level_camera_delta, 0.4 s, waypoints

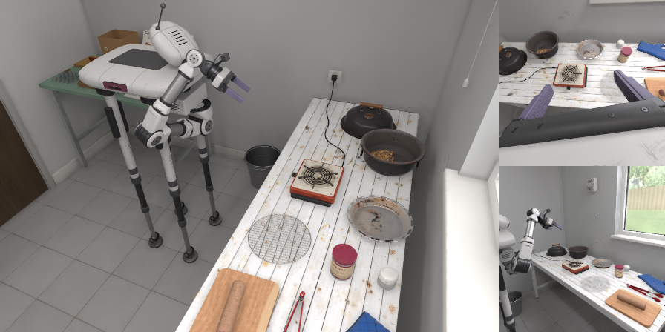R -47 617 1221, 79 57 -23, -19 -13 -97, 110. Base. Camera 1118, -3 62 78, 100 4 0

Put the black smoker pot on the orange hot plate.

R624588513475461515441 B500500500
